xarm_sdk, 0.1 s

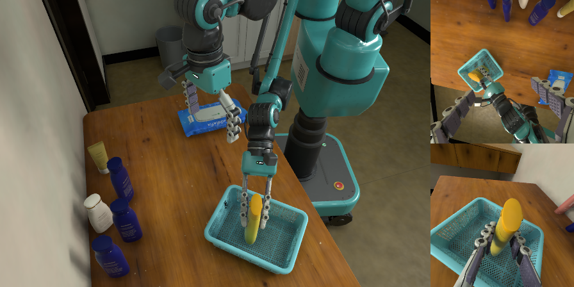R 351 608 836, 14 81 -57, 99 -14 5, 29. L 444 497 1052, -6 7 -100, 61 -79 -10, 116. Camera 459 986 1543, -3 -66 -75, -100 5 0
right.set_servo_cartesian([350.8, 607.7, 835.7, 175.4, -54.8, 85.4])
right.set_gripper_position(215)
left.set_servo_cartesian([444.2, 497.5, 1051.6, -174.4, 0.4, 37.7])
left.set_gripper_position(850)

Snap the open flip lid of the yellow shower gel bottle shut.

right.set_servo_cartesian([350.9, 607.3, 830.9, 175.1, -54.5, 85.7])
right.set_gripper_position(1)
left.set_servo_cartesian([444.3, 497.6, 1051.7, -174.4, 0.4, 37.7])
